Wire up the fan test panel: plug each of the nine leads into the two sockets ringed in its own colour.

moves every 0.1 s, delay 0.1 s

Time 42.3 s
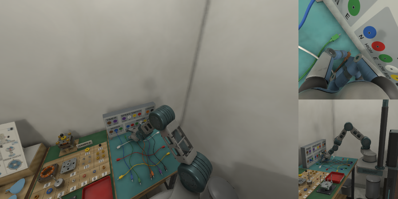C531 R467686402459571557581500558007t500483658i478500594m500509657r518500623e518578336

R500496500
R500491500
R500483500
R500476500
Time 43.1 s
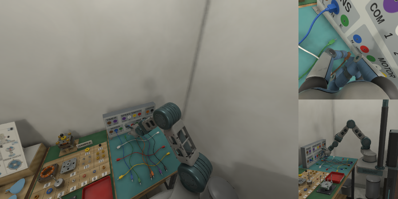C531 R466672402459571557581500558007t500484658i478500594m500509657r518500623e523570331

R483467492500503500500
R474469488500505500500
R466470484500506500500
R461471482500506500500
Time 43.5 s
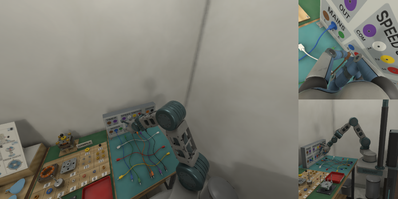C531 R460658399461571559583500555007t500484658i478500594m500509657r518500623e524564324

R460472481501507500500
R459472480501507500500
R459473481500507500500
R461475483500506500500e474505494
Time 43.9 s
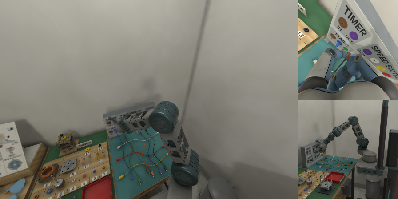C531 R444647391466570562588500547007t500484658i478500594m500509657r518500623e516562318

R466484488500506500500
R473492493501504500500
R480501500501503500500
R487507505
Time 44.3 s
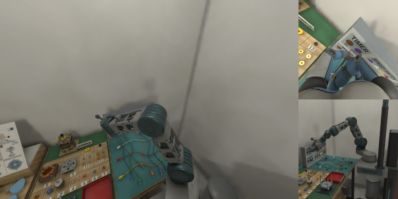C531 R430639386471571565591500540007t500484658i478500594m500509657r518500623e505564317

R494508506
R497507505
hold
hold
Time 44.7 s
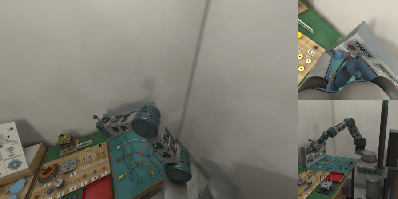C531 R426642388472570565592500539007t500484658i478500594m500509657r518500623e500566318

hold
R500500500
hold
R498501503
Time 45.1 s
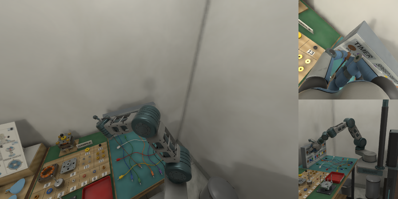C531 R426642388472570565592500539007t500484658i478500594m500509657r518500623e500566318

R497501506
R497500507501501500500
R498500505
R499500503
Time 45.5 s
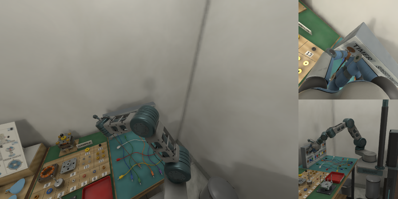C531 R425643390473570566592500538007t500484658i478500594m500509657r518500623e499567319

hold
R500500501
hold
hold
R498501505
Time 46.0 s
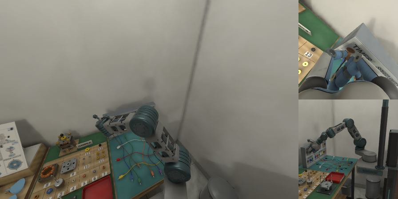C531 R425643391473570566592500538007t500484658i478500594m500509657r518500623e498567319

R496502508
R497502507
R498501504
Rt500501499m500497498
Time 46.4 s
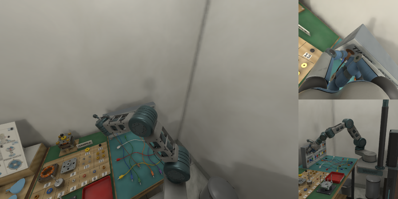C531 R424643393473570566592500538007t500484658i478500594m500509657r518500623e497568320

Rm500495497
Rt500502499m500493496
Rt500491499m500508500
Rt500487498
